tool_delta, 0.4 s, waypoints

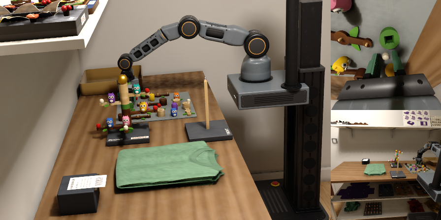R -229 741 2203, 0 100 0, -94 0 -34, 30. Base. Camera 1594, -3 34 94, 100 8 0

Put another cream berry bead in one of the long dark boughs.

R500500512500500499478 B500500500
